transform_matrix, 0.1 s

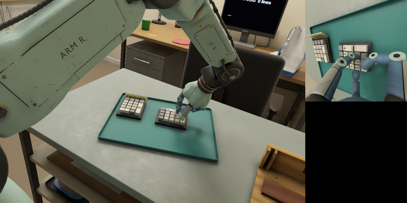R -136 -605 46, 45 -15 -88, -83 29 -47, 10, tips 0 0 147, 16 10 108, -17 9 109. Base. Camera -318 62 468, 35 -79 -50, -88 -46 12
matrix: -0.330 -0.832 0.446 -0.136 -0.944 0.292 -0.155 -0.605 -0.001 -0.472 -0.882 0.046; gripper: 0.010; thumb: 0.000 0.000 0.147; index: 0.016 0.010 0.108; middle: -0.017 0.009 0.109
base: 0.000 0.000 0.000

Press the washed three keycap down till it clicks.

matrix: -0.330 -0.833 0.444 -0.141 -0.944 0.292 -0.153 -0.588 -0.002 -0.470 -0.883 0.052; index: 0.017 0.009 0.108; middle: -0.017 0.009 0.108
